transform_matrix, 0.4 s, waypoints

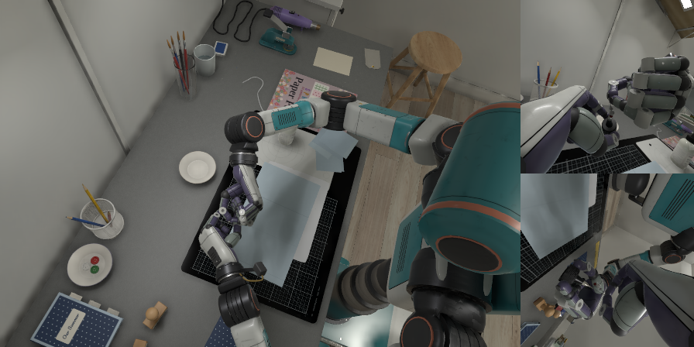R 466 84 198, 30 90 -32, -95 26 -17, 0, tips 17 41 104, 20 52 102, 6 32 73, -8 29 66, -17 31 59. L 481 42 140, 3 -92 -39, -96 8 -26, 7, tips 16 -27 122, 16 -65 123, 7 -33 75, -8 -29 68, -17 -31 61. Camera 394 305 945, 6 -44 -89, -93 -34 11
right matrix: 0.070 -0.951 0.302 0.466 -0.351 0.260 0.900 0.084 -0.934 -0.169 -0.315 0.198; gripper: 0.000; thumb: 0.017 0.041 0.104; index: 0.020 0.052 0.102; middle: 0.006 0.032 0.073; ring: -0.008 0.029 0.066; little: -0.017 0.031 0.059
left matrix: -0.272 -0.962 0.035 0.481 -0.385 0.076 -0.920 0.042 0.882 -0.264 -0.391 0.140; gripper: 0.007; thumb: 0.016 -0.027 0.122; index: 0.016 -0.065 0.123; middle: 0.007 -0.033 0.075; ring: -0.008 -0.029 0.068; little: -0.017 -0.031 0.061

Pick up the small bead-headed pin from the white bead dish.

right matrix: 0.070 -0.951 0.302 0.467 -0.351 0.260 0.900 0.083 -0.934 -0.169 -0.315 0.198; thumb: 0.018 0.044 0.102; index: 0.021 0.048 0.099; middle: 0.006 0.032 0.074; ring: -0.008 0.030 0.065; little: -0.016 0.031 0.060
left matrix: -0.272 -0.962 0.034 0.481 -0.385 0.076 -0.920 0.041 0.882 -0.264 -0.391 0.139; gripper: 0.000; thumb: 0.017 -0.032 0.121; index: 0.016 -0.060 0.122; ring: -0.008 -0.029 0.066; little: -0.016 -0.031 0.062
